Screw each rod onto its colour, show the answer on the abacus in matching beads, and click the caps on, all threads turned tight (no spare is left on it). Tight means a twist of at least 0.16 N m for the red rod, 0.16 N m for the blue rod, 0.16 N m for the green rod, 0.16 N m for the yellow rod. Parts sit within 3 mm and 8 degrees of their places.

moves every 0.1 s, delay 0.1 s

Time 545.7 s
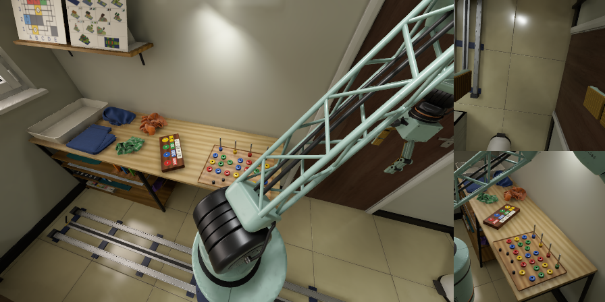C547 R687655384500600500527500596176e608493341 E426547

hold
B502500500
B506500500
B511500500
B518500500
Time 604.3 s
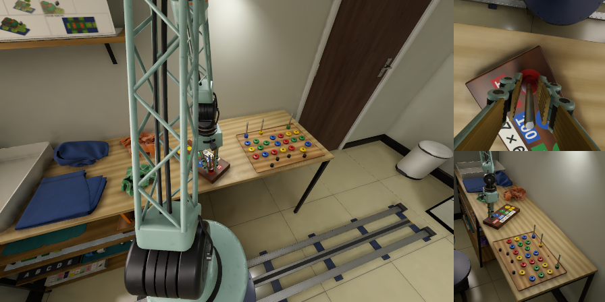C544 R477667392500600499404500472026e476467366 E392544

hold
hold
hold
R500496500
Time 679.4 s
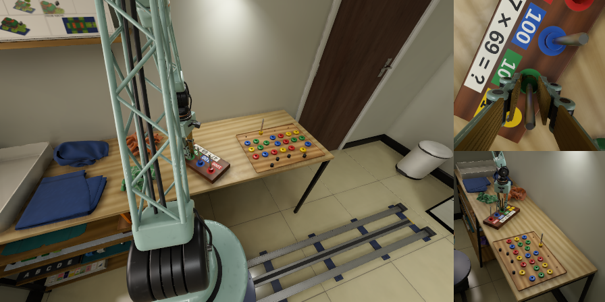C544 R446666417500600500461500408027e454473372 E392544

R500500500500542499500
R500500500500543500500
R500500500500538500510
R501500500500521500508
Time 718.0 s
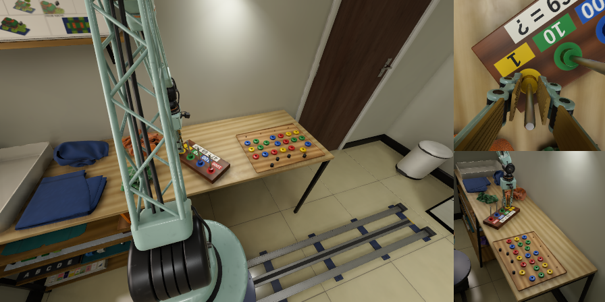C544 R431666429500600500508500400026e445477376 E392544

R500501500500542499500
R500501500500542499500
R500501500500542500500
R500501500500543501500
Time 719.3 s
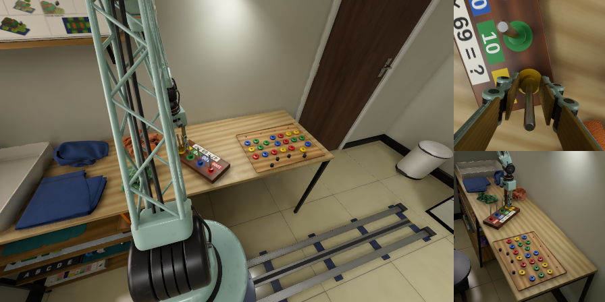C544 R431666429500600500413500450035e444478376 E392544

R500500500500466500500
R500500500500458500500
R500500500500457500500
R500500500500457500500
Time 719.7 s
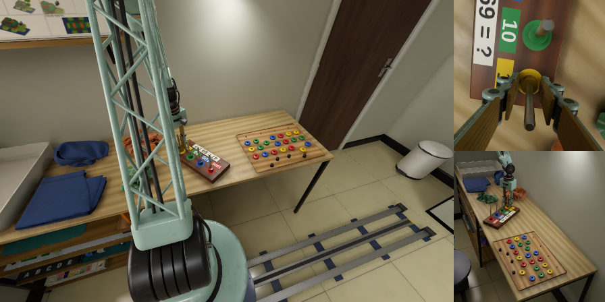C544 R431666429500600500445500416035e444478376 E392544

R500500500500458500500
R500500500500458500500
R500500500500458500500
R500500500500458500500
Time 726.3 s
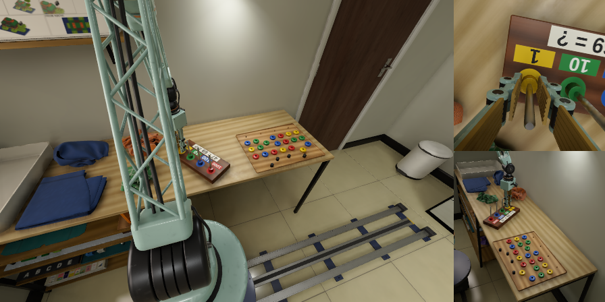C544 R431666430500600500576500435027e444477376 E392544

R500500500500543500500
R500500500500542500500
R500500500500542500500
R500500500500542500500
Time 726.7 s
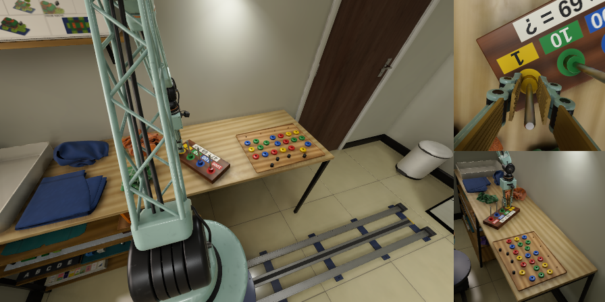C544 R431666429501600500523500403027e444477376 E392544

R500500500500542500500
R500500500500543500500
R500500500500543500500
R500500500501542500500
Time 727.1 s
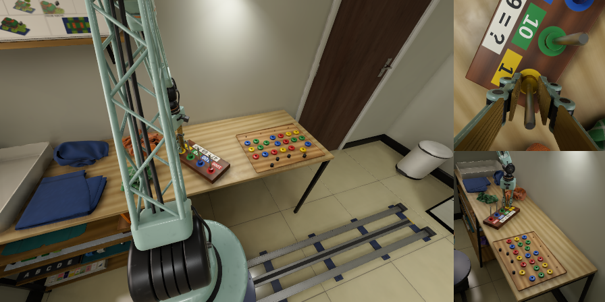C544 R431666429500600500462500408027e444477376 E392544

R500500500501542500500
R500500500500537500510
R500500500500522500508
R500500500500507500500
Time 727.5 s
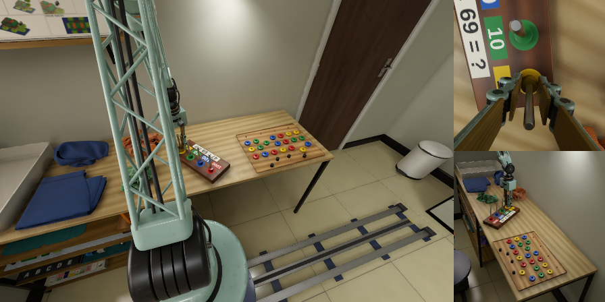C544 R431666429500600500416500445027e445477376 E392544

hold
hold
hold
hold
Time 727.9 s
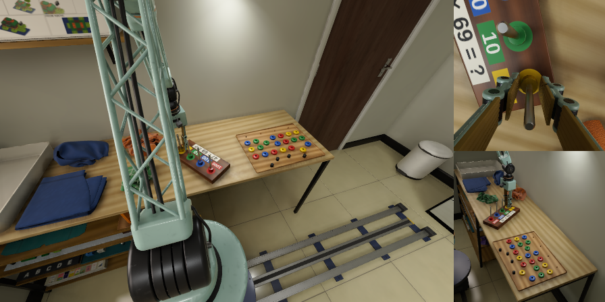C544 R431666429500600500413500450035e445477376 E392544

hold
R500500500500483500500
R500500500500466500500
R500500500500457500500
R500500500500457500500
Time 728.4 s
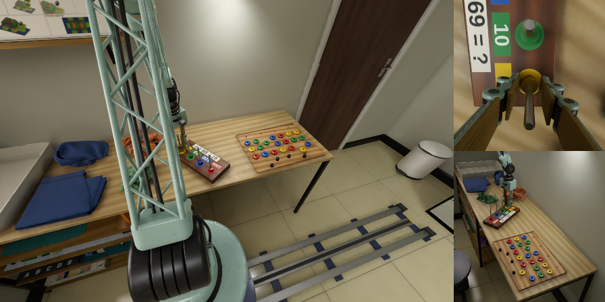C544 R431666429500600500433500426035e445477376 E392544

R500500500500458500500
R500500500500458500500
R500500500500458500500
R500500500500458500500
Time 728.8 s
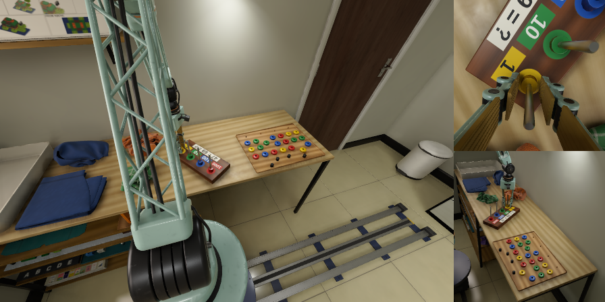C544 R431666429500600500489500401035e444477376 E392544

R500500500500458500500
R500500500500458500500
R500500500500457500500
R500500500500457500500
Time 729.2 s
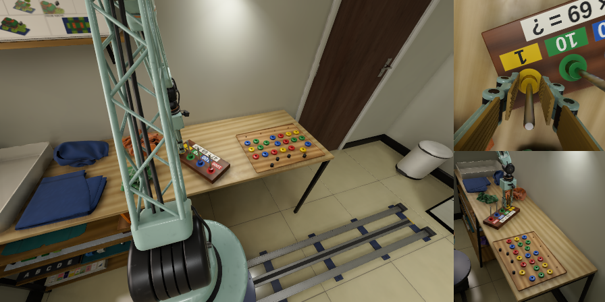C544 R431666429500600500549500413035e445477376 E392544

R500500500500458500500
R500500500500458500500
R501500500500458500500
R500500500500458500500
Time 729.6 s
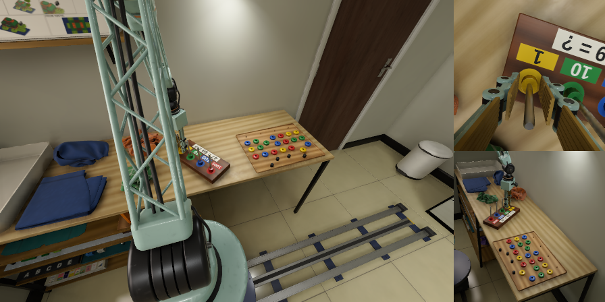C544 R431666429500600500591500458035e445477376 E392544

R500500500500458500500
R500500500500457500500
R500500500500457500500
R500500500500458500500
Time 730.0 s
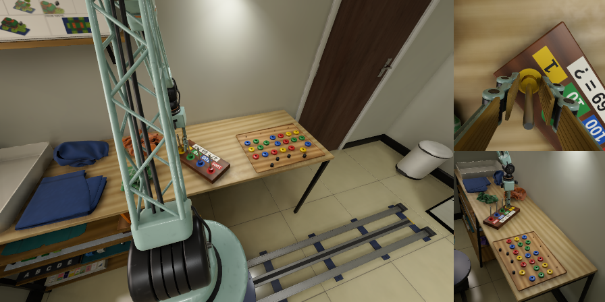C544 R431666429500600500598500519035e445477376 E392544

R500500500500458499500
R500500500500458499500
R500500500500458500500
R500500500500458500500
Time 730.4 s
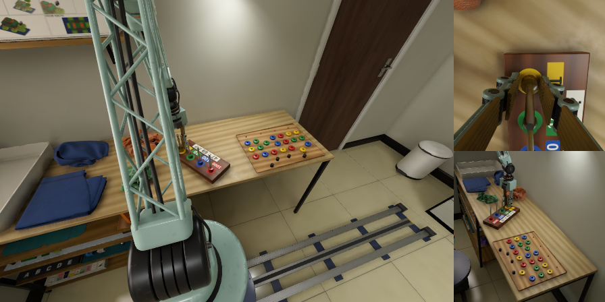C544 R431666429500600500569500573035e444477376 E392544

R500500500500458500500
R500500500500458500500
R501500500500458500500
R500500500500458500500
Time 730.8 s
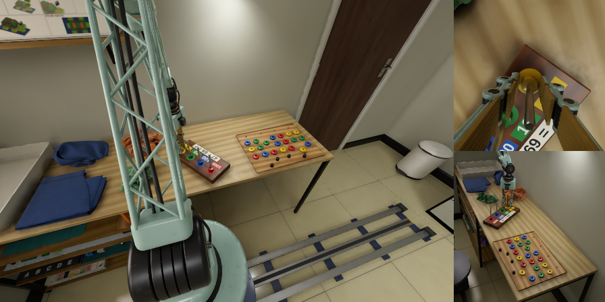C544 R431666429500600500513500599035e444477376 E392544

R500500500500458500500
R500500500500458500500
R500500500500458500500
R500500500500458500500
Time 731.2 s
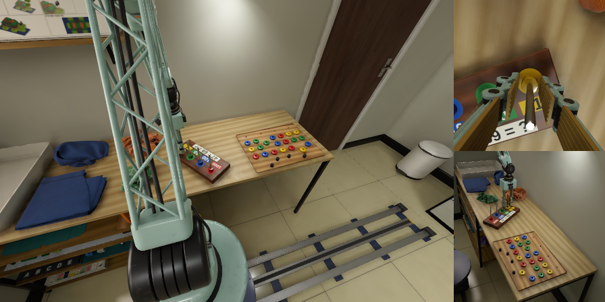C544 R431666429500600500453500588035e445477376 E392544

R500500500500458500500
R500500500500457500500
R500500500500458500500
R500500500500462500500
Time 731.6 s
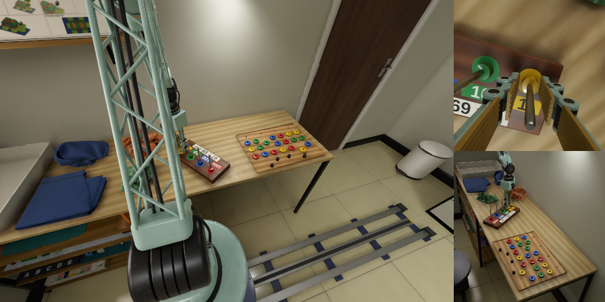C544 R431666429500600500410500544035e445477376 E392544

R500500500500469500484
R500500500500478500500
R500500500500486500500
R500500500500493500500
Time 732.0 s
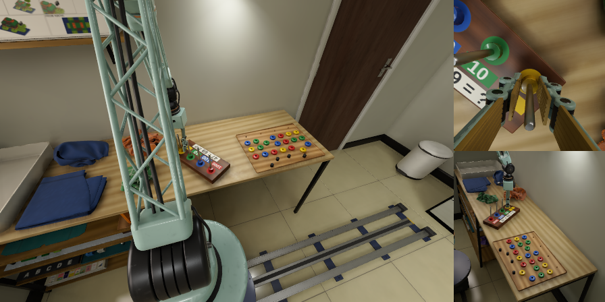C544 R431666429500600500400500504027e445477376 E392544

hold
hold
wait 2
R500500500500518500500
R500500500500535500500
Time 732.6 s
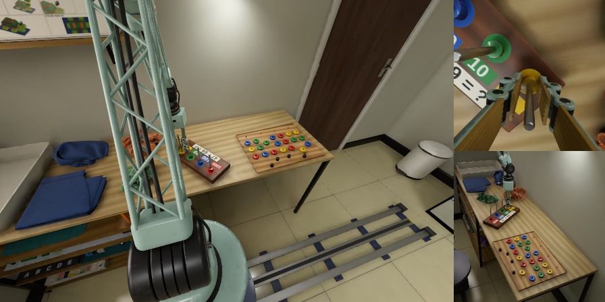C544 R431666429500600500400500500027e445477376 E392544

R501500500500542500500
R501500500500542500500
R501500500500542500500
R500500500500543500500
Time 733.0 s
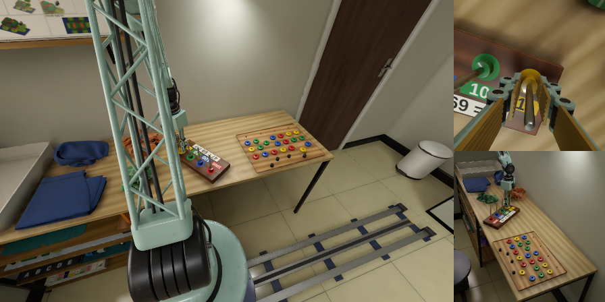C544 R431666429500600500415500553027e445477376 E392544

R500500500500543500500
R501500500500543500500
R501500500500542500500
R501500500500542500500
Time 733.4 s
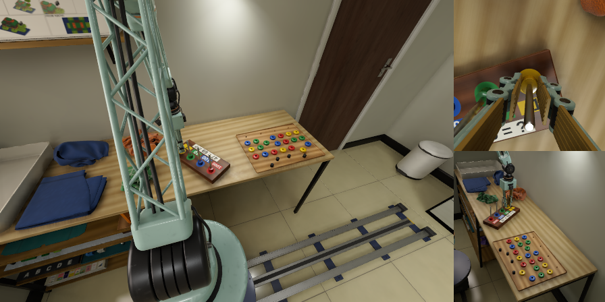C544 R431666429500600500463500593027e445477376 E392544

R501500500500542500500
R501500500500543500500
R500500500500543499500
R500500500499543499500
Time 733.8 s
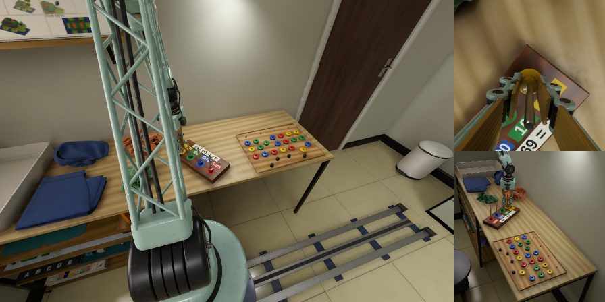C544 R431666429499600500524500597027e445477376 E392544

R500500500500542500500
R501500500501543501500
R501500500500543500500
R501500500499543499500
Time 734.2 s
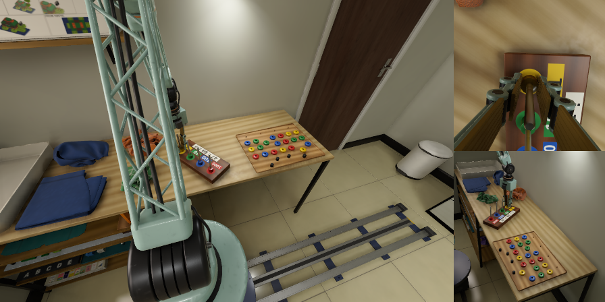C544 R431666430499600501576500564027e445477376 E392544

R500500500499542500500
R500500499501542500500
R501500500500542500500
R501500500500542500500
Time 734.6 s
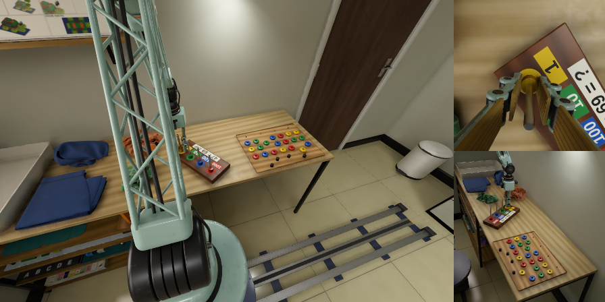C544 R431667429500600500600500507027e444477376 E392544

R501500500500543500500
R500500500500543499500
R500500500500542500500
R500500500500542500500
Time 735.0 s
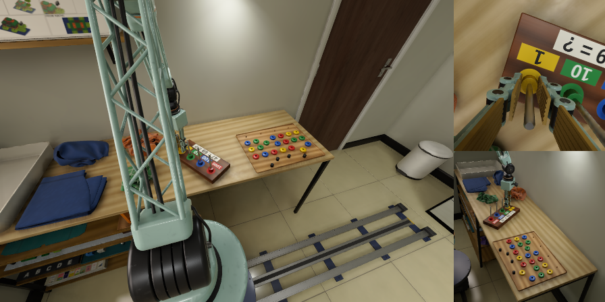C544 R431667429500600500585500447027e444477376 E392544

R501500500500543500500
R501500500500543500500
R501500500500542500500
R500500500500542500500
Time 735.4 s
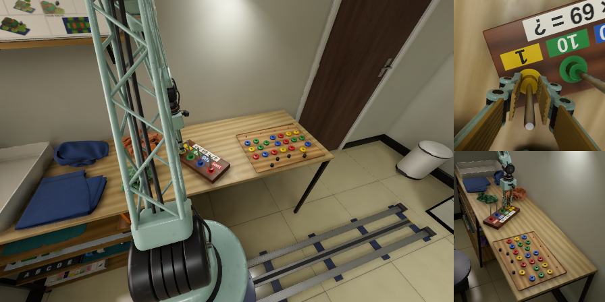C544 R431667429500600500538500407027e445477376 E392544

R500500500500542499500
R500500500500543500500
R501500500500543500500
R501500500500543501500
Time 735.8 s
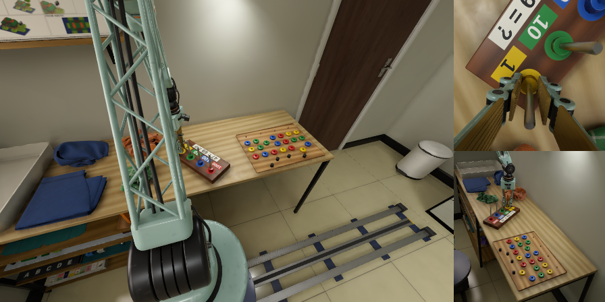C544 R431667429501600500477500403027e444478376 E392544

R501500500500542500500
R500500500500542499500
R500500500500538499510
R500500500500522500508
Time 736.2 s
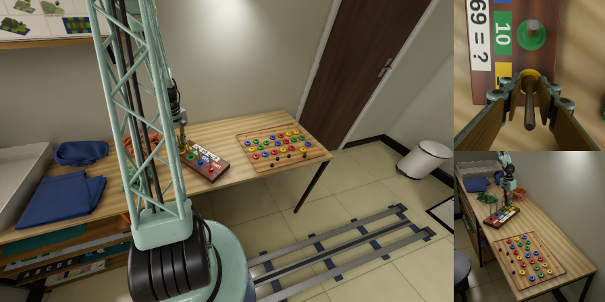C544 R431667429500600500424500435027e444478376 E392544

hold
hold
hold
hold
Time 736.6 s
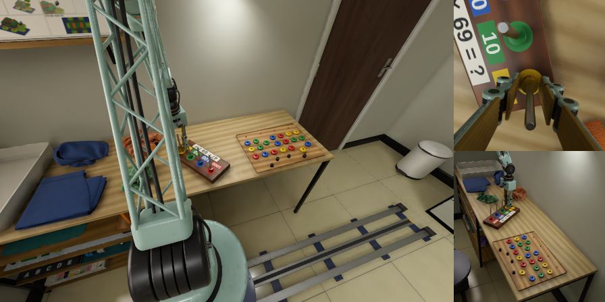C544 R431667429500600500413500451035e444478376 E392544

R500500500500483500500
R500500500500466500500
R500500500500458500500
R500500500500457500500
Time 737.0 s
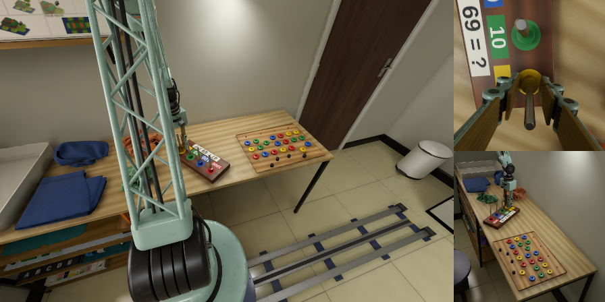C544 R431667429500600500427500431035e444478376 E392544

R500500500500457500500
R500500500500458500500
R500500500500458500500
R500500500500458500500
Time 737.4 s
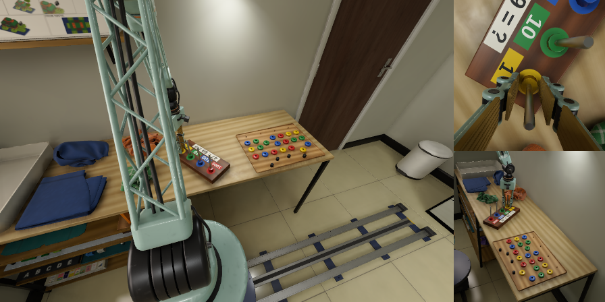C544 R431667429500600500482500402035e444478376 E392544

R500500500500458500500
R500500500500458500500
R500500500500458500500
R500500500500458500500
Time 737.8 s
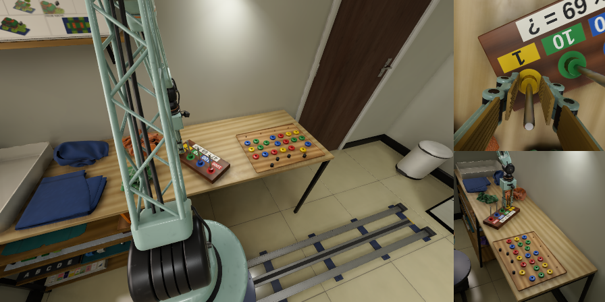C544 R431667429500600500543500409035e444477376 E392544

R500500500500457500500
R500500500499458500500
R500500500499458500500
R500500500500458500500
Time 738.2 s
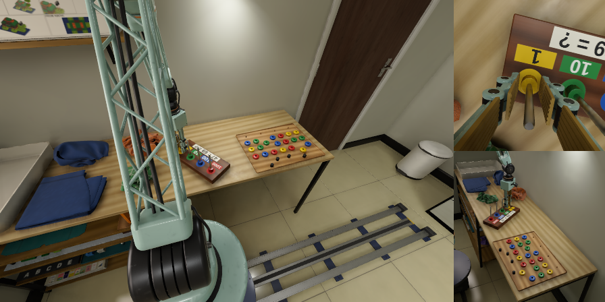C544 R431667429500600500587500451035e444478376 E392544

R500500500500458500500
R500500500500458500500
R500500500500458500500
R500500500500458500500
